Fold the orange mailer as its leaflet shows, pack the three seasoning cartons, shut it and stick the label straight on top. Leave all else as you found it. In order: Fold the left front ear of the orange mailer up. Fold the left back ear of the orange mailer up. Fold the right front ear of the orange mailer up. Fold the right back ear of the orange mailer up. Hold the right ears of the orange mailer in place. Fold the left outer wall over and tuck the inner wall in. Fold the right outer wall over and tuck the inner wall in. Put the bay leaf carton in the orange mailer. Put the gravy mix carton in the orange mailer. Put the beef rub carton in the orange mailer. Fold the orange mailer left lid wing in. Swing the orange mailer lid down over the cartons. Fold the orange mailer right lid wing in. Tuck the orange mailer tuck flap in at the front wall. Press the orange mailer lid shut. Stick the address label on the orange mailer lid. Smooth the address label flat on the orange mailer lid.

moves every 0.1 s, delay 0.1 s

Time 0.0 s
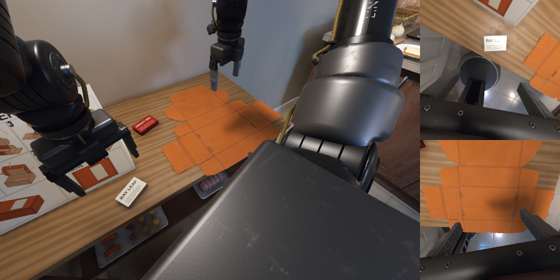C550 R509580388500600500566500575110e561493356 L443580299500600500566500575110e409490249 E451550

hold
R500498500 L500498500
R500493500e500493500 L500493500e500493500
R500486500e500486500 L500486500e500486500
R500478499e500479500 L500478499e500479500
R500473499e500475499 L500473499e501475499
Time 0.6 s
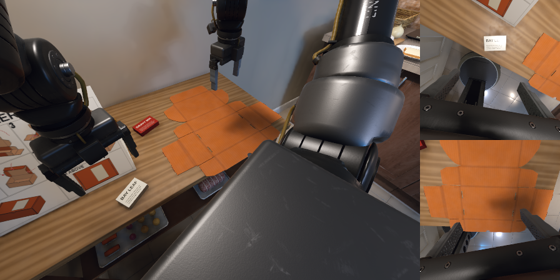C550 R510580388500600500566500575110e561492356 L443580299500600500566500575110e409489248 E451550

R500470499e500473498 L500471499e501473498
R500473500e500474499 L500473500e501474499
R500476500e500476500 L500476500e500476500
R500476500e500476500 L500475500e500476500
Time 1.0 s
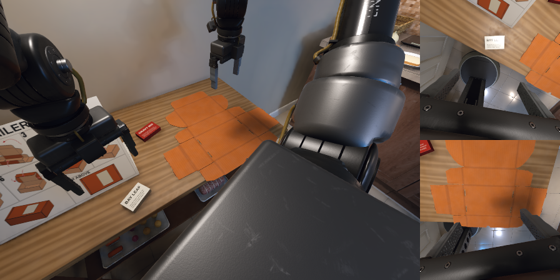C550 R509579388500600500566500575110e561492355 L443579299500600500566500575110e409489248 E451550

R500475500e500475500 L500475500e500475500
R500475499e500476500 L500476499e500476500
R500476499e500476500 L500477499e500476500
R500477500e500477500 L500477499e500477500
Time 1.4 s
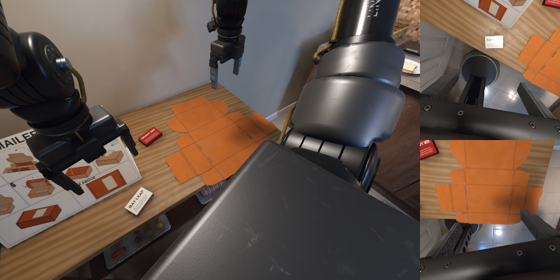C550 R510579388500600500566500575110e561492355 L443579299500600500566500575110e409489248 E451550

R500478500e500477501 L500477500e500477501
R500476500e500476500 L500476500e500476500
R500476500e500476500 L500477500e500477500
R500478500e500478501 L500479500e500478501
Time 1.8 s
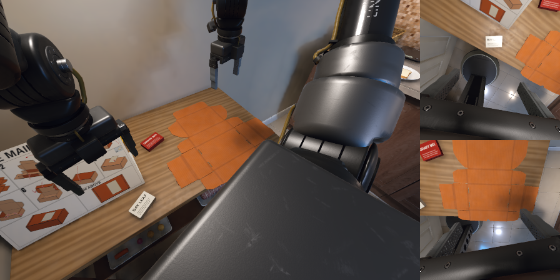C550 R510579388500600500566500575110e561492355 L443579299500600500566500575110e409489248 E451550

R500485499e500482503 L500485500e498482503
R500493499 L500492500
hold
hold
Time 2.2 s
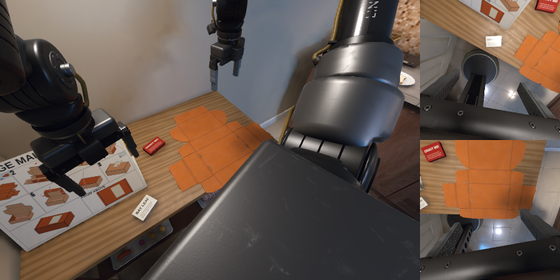C550 R510580388500600500566500575110e561493356 L443580299500600500566500575110e409490249 E451550

hold
hold
hold
B500500499
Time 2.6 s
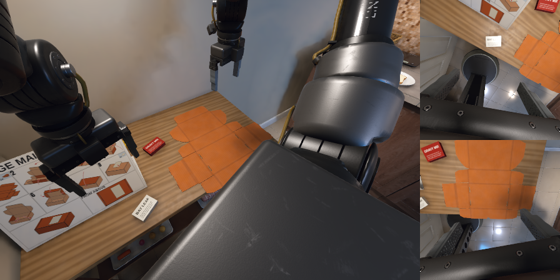C550 R510580388500600500566500575110e561493356 L443580299500600500566500575110e409490249 E451550

B500500495
B500500488
B500500480
B500500474
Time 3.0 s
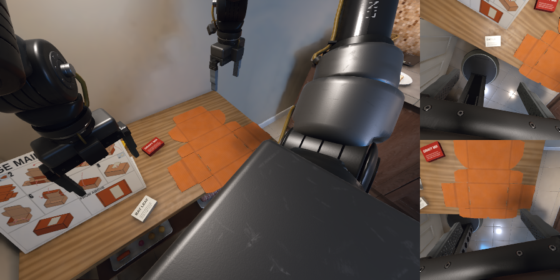C550 R510580388500600500566500575110e563492355 L443580299500600500566500575110e410490249 E451550

B500500468
R501499500 B500500461
R501499500 B500500454
L501500500 B500500449
